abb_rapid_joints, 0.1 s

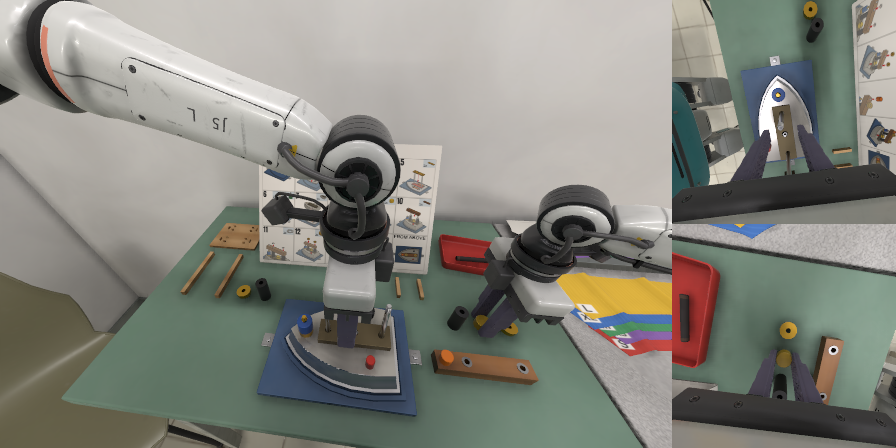R joints 96 58 -98 116 -89 85 -32, 407 -248 21, 0 0 -100, -100 -1 0, 27. L joints 125 14 -108 113 -61 71 -2, 332 14 108, 0 0 -100, 100 1 0, 50. Torso joints 263. Base. Camera 155 10 443, 77 9 -63, 12 -99 0
T_ROB_R: MoveAbsJ [95.7,57.6,-98.3,116.1,-88.7,85.4,-32.4], vmax, fine, tool0;
T_ROB_R: g_MoveTo 26.9;
T_ROB_L: MoveAbsJ [124.9,14.2,-108.5,112.8,-60.7,70.7,-1.6], vmax, fine, tool0;
T_ROB_L: g_MoveTo 49.7;
Set_torso [263.3];
Set_base [0.0,0.0,0.0];

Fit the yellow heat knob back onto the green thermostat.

T_ROB_R: MoveAbsJ [100.5,57.1,-96.8,116.2,-84.0,89.2,-31.9], vmax, fine, tool0;
T_ROB_R: g_MoveTo 0.0;
T_ROB_L: MoveAbsJ [128.1,15.5,-104.3,109.7,-55.6,76.6,-4.2], vmax, fine, tool0;
Set_torso [264.6];
